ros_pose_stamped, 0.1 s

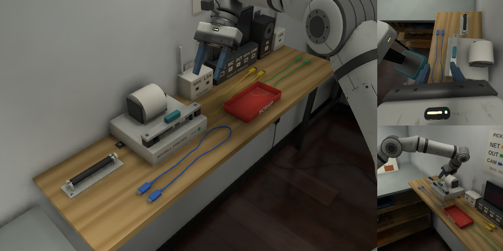R 667 44 1085, -34 54 -77, 88 47 -6, 51. Camera 26 439 1529, 68 -36 -64, -48 -88 -1
pose: {position: {x: 0.6670, y: 0.0441, z: 1.0846}, orientation: {x: -0.492, y: -0.801, z: -0.150, w: 0.306}}
gripper: {position: 0.0505}

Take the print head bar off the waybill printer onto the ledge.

pose: {position: {x: 0.6982, y: 0.0541, z: 1.0910}, orientation: {x: -0.547, y: -0.758, z: -0.201, w: 0.292}}
